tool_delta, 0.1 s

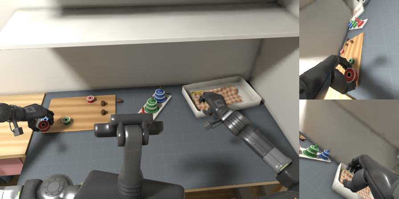R 244 748 792, -19 79 58, -24 -61 75, 30, tips 15 24 124, 21 69 125, 4 69 125, -13 70 122, -28 72 109. L -446 784 706, -3 98 22, -74 12 -67, 40, tips 15 -18 124, 24 -73 125, 6 -73 125, -10 -42 56, -22 -42 51. Base. Camera 855, 0 67 74, 100 -1 0

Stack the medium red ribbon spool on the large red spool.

R500500500500500500499t500500500i500501500m500500500r500500500l500500500 L517458482494504489485t501488498i499507499m500506499r499500499l500500500 B500500500
